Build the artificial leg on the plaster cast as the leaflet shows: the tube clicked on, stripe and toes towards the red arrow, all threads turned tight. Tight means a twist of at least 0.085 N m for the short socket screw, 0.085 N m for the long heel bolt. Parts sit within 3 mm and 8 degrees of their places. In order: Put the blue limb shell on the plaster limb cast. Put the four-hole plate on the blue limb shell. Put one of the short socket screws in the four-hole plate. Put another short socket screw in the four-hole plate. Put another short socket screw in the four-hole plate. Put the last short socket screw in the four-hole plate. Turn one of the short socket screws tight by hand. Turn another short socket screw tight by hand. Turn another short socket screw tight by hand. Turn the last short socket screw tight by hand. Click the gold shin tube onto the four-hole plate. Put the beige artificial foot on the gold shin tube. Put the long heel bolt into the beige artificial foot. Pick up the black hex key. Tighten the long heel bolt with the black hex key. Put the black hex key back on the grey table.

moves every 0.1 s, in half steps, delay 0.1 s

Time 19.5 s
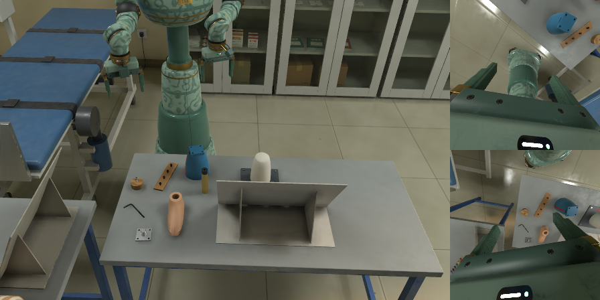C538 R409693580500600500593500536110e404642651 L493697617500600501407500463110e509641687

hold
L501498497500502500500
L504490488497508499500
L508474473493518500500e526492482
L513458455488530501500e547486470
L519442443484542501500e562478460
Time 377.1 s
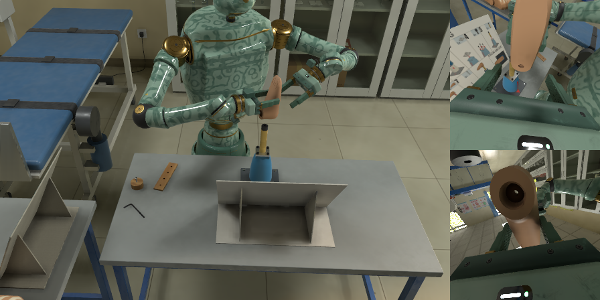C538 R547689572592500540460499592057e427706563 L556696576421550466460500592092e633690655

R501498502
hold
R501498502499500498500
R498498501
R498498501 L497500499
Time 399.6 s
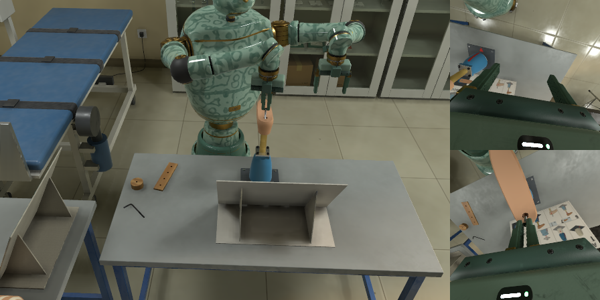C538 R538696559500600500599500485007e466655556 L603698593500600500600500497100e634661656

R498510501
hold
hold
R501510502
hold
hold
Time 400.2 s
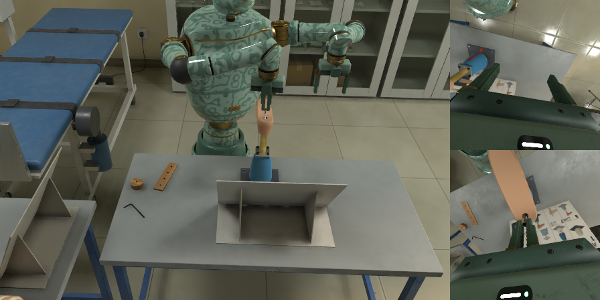C538 R538697559501600500599499485007e466656556 L603698593500600500600500497100e634661656

R498506501
R498502501
R501498502
R501494502
R503494501
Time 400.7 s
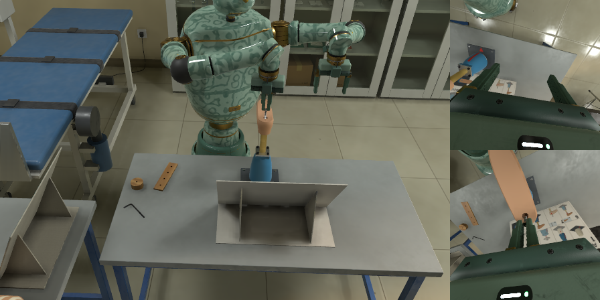C538 R538696559500600500599500485007e466655556 L603698593500600500600500497100e634661656

R503496501
R503498501
hold
R500504500
R498508501
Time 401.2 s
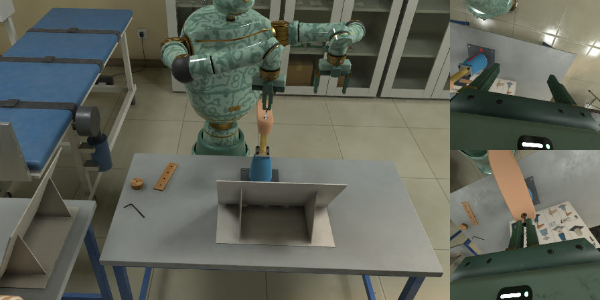C538 R539696559500600500599500485007e467655557 L603698593500600500600500497100e634661656

R498510501
R498510501
hold
hold
R500506500
R498502501
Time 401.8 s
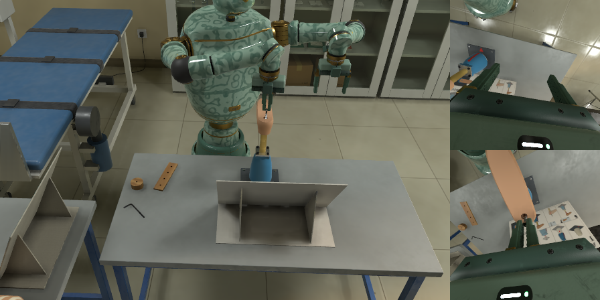C538 R539697559501600500599499485007e467655556 L603698593500600500600500497100e634661656

R498498501
R498494501
R497494502
R496496505
hold
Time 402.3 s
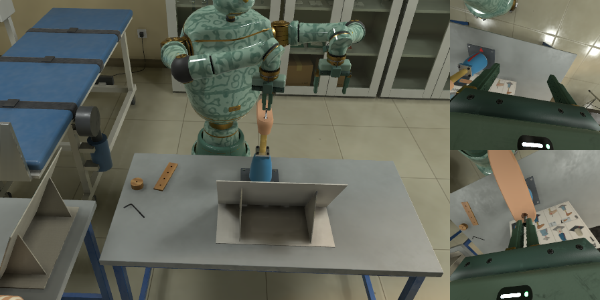C538 R538696559500600500599500485007e467655557 L603698593500600500600500497100e634661656

hold
R500502500
R500508500e501512497
R498510501e502516496
R498510501
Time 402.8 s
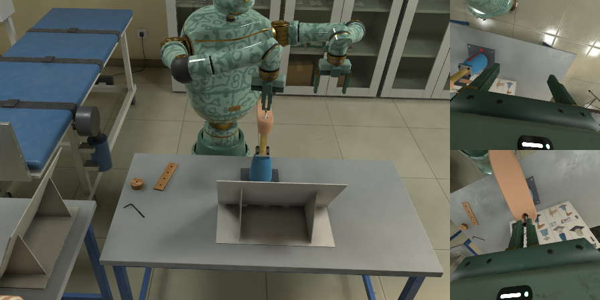C538 R538696559500600500599500485007e466655556 L603698593500600500600500497100e634661656

hold
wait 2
R498506501
R498502501
R500498500
R500494500
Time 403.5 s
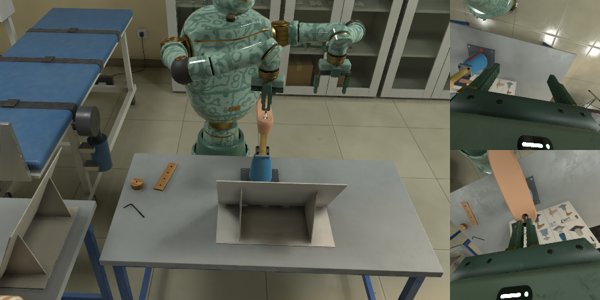C538 R538697559500600500599500485007e466656556 L603698593500600500600500497100e634661656

R502492499
R502494499
R502498499
hold
R500504500
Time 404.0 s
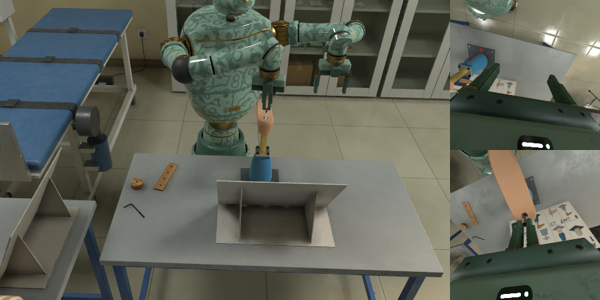C538 R539696559500600501599500485007e467655556 L603698593500600500600500497100e634661656

R500508500
R499510498
R498510501
R498510501
hold
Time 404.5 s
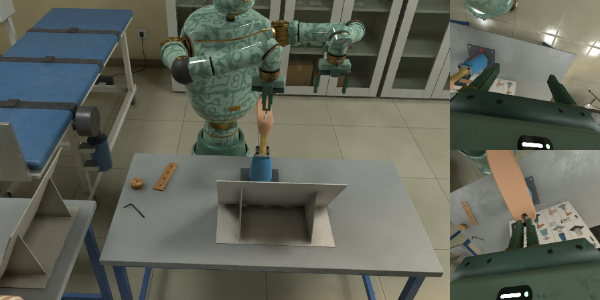C538 R539697559501600500599499485007e467656556 L603698594500600500600500497100e634661656

hold
R500504500
R498498501
R497494502
R496494501
R496494501
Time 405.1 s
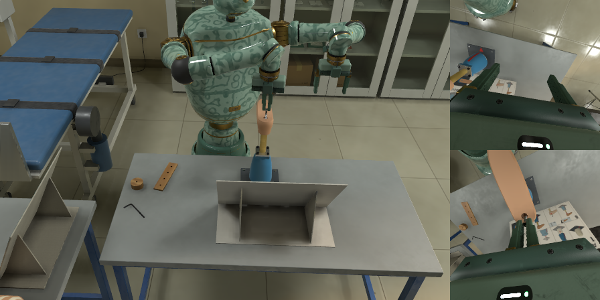C538 R538696559500600501599500485007e467655556 L603698593500600500600500497100e634661656

R498498501
R498504501
R500508500
R500510500
R500510500
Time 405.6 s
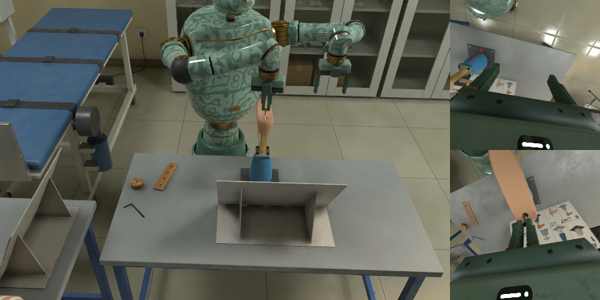C538 R538696559500600500599500485007e466656556 L603698593500600500600500497100e634661656

hold
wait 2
R498506501
R498502501
R501496502
R501492502
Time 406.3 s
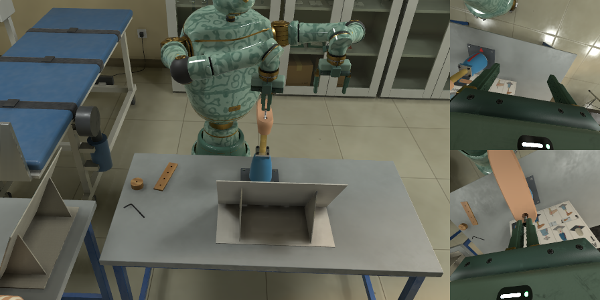C538 R538696559500600500599500485007e466656556 L603698593500600500600500497100e634661656

R502494503
R502496503
hold
R501500502
R499504503
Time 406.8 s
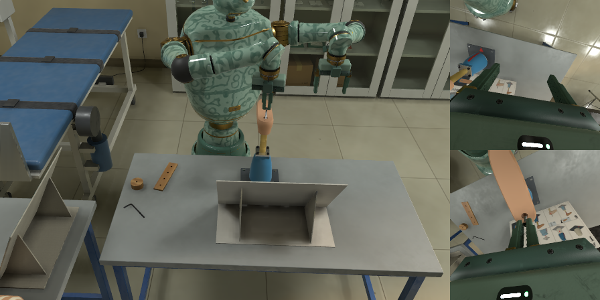C538 R539695559500600500599500485007e467655557 L603698593500600500600500497100e634661656

R498508501
R498510501
R500510500
hold
hold
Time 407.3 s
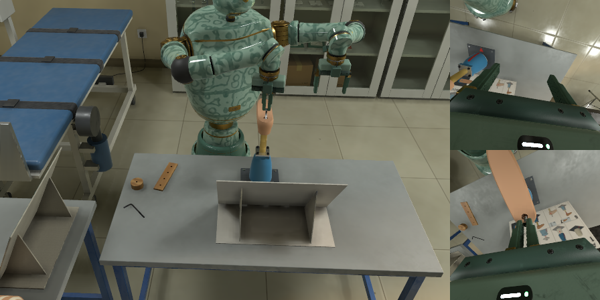C538 R539697559500600500599499485007e467655556 L603698593500600500600500497100e634661656

hold
R498504501
R498498501
R499494503
R499494506
hold
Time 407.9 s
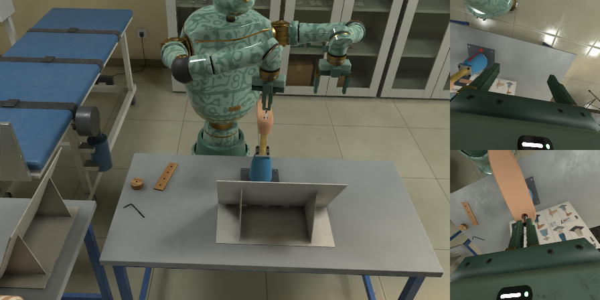C538 R539696559500600500599500485007e467655556 L603698593500600500600500497100e634661656

hold
R498502501
R500506500
R500510500
R500510500e501512497
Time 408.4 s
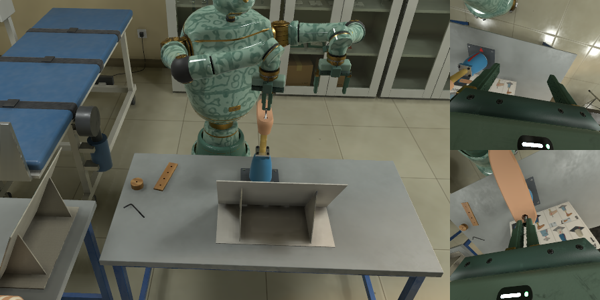C538 R539697560500600500599500485007e467655556 L603698593500600500600500497100e634661656

Re501512497
R498502501
R498500501
hold
hold
R500504500
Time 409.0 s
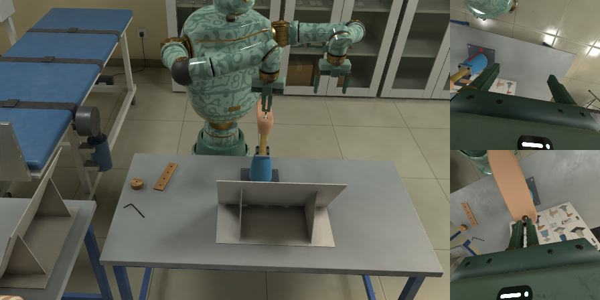C538 R538698560500600500599500485007e467657556 L603698593500600500600500497100e634661656

R500508500
R500516500
R498522501
R498524501
R500522500
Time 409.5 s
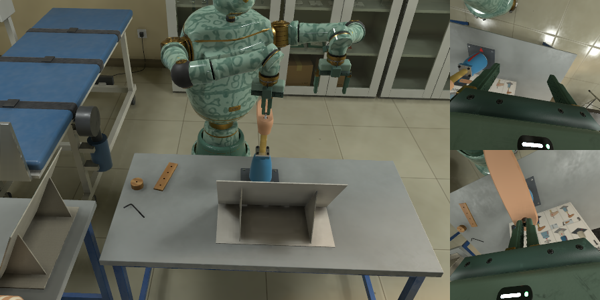C538 R538702560500600500599500485007e466659555 L603698593500600500600500497100e634661656

R500518500
R498512501
R498508501
hold
R501506502
hold
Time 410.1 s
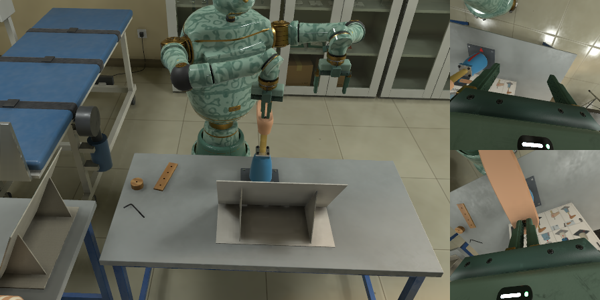C538 R538705560500600500599500485007e466662555 L603698593500600500600500497100e634661656

hold
R498506501
R498506501500500500518
hold
hold
